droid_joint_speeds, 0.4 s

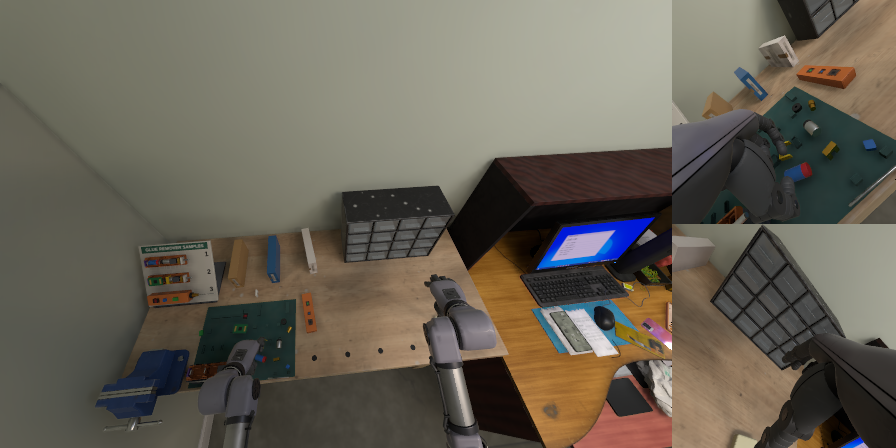R joints -6 6 121 -7 -73 0, 445 -338 1108, 8 -22 -97, 100 -2 9, 96, tips 15 -12 123, 26 105 124, 5 106 125, -16 106 122, -40 102 103. L joints -17 -1 102 6 -48 -12, 372 249 920, 0 1 -100, -99 15 0, 16, tips 15 -25 109, 23 -68 110, 5 -43 73, -11 -40 65, -27 -38 59. Torso joints 698. Base. Camera 235 -7 1804, 61 -6 -79, -9 -100 0

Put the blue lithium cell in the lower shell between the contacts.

[0.00, 0.01, 0.00, 0.00, 0.00, 0.00, 0.00, 0.000, 0.000, 0.000, 0.000, 0.000, 0.000, 0.000, 0.000, 0.000, 0.000, 0.000, 0.000, 0.000, 0.000, 0.000, 0.02, 0.00, -0.08, 0.03, 0.06, -0.02, 0.84, 0.000, 0.000, 0.000, 0.000, 0.000, 0.000, 0.000, 0.000, 0.000, 0.000, 0.000, 0.000, 0.000, 0.000, 0.000, 0.000, 0.000, 0.000, 0.000]
